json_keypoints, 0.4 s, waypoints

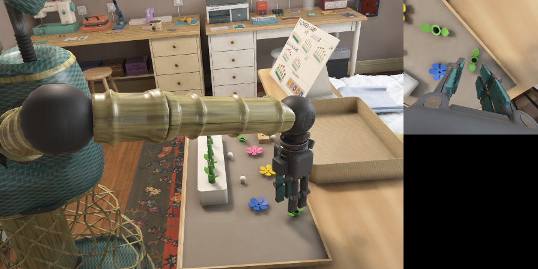R 784 -393 71, -1 0 -100, 48 -88 -1, 35. Base. Camera 616 -1110 673, -4 87 -49, 100 0 -9
{"arm": {"points": [785.3, -392.7, 191.5, 770.7, -368.4, 71.6, 797.3, -416.9, 71.4]}, "base": [0.0, 0.0, 0.000]}

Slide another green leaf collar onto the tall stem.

{"arm": {"points": [787.4, -396.4, 153.9, 772.0, -372.9, 34.0, 802.3, -419.2, 33.8]}}
